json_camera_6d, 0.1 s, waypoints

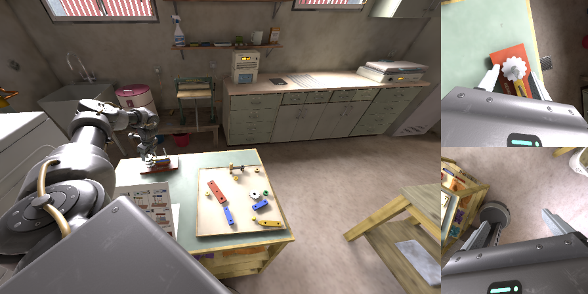R 613 274 208, 0 75 66, 82 38 -43, 110. L -430 48 901, -34 62 71, 33 -63 71, 61. Base. Head 35 41. Camera 1545, 0 -75 -66
{"right": {"position": [0.613, 0.274, 0.208], "rotation": [0.574, -0.542, 0.614, 0.819, 0.380, -0.430], "gripper": 0.110}, "left": {"position": [-0.430, 0.048, 0.901], "rotation": [-0.880, -0.475, -0.011, 0.330, -0.627, 0.706], "gripper": 0.061}, "base": [0.000, 0.000, 0.000], "head": [0.611, 0.724]}

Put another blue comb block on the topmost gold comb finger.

{"right": {"position": [0.613, 0.274, 0.207], "rotation": [0.574, -0.542, 0.613, 0.819, 0.381, -0.430], "gripper": 0.110}, "left": {"position": [-0.410, -0.005, 0.840], "rotation": [-0.876, -0.482, -0.005, 0.337, -0.620, 0.709], "gripper": 0.061}, "base": [0.000, 0.000, -0.001], "head": [0.603, 0.724]}
